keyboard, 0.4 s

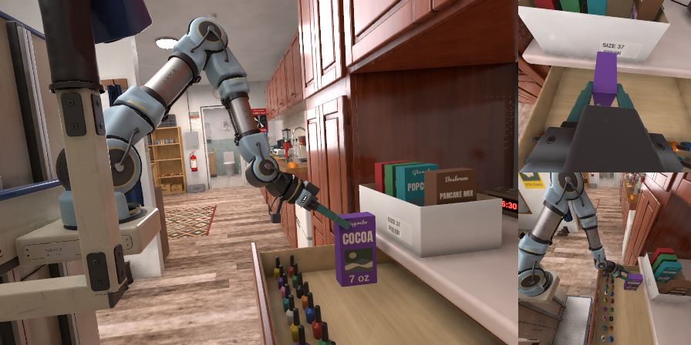R 193 229 715, 79 61 7, 8 0 -100, 41. Camera 1171, -1 12 99, 100 8 0

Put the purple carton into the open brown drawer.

> f52 x2
